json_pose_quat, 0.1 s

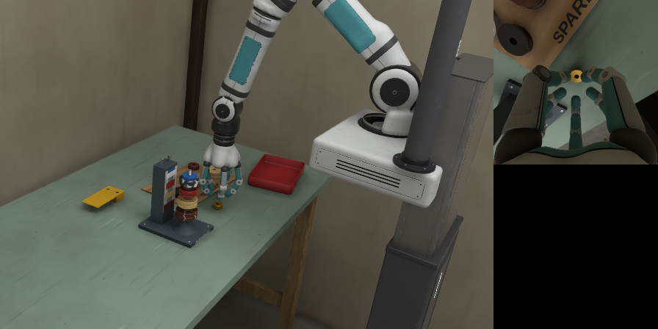R 468 98 59, 0 0 -100, -98 19 0, 37, tips 0 -27 146, 25 -8 146, 16 22 147, -16 22 147, -24 -7 146. Camera -269 1315 789, 43 -80 -41, -85 -52 12
{"arm": {"position": [0.468, 0.098, 0.059], "rotation": [0.001, -0.636, 0.772, 0.001], "gripper": 0.037, "thumb": [0.000, -0.027, 0.146], "index": [0.025, -0.008, 0.146], "middle": [0.016, 0.022, 0.147], "ring": [-0.016, 0.022, 0.147], "little": [-0.024, -0.007, 0.146]}}

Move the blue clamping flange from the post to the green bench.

{"arm": {"position": [0.467, 0.109, 0.108], "rotation": [0.000, -0.597, 0.802, 0.000], "gripper": 0.044, "thumb": [0.000, -0.030, 0.146], "index": [0.029, -0.010, 0.146], "middle": [0.018, 0.024, 0.146], "ring": [-0.018, 0.024, 0.146], "little": [-0.028, -0.009, 0.146]}}
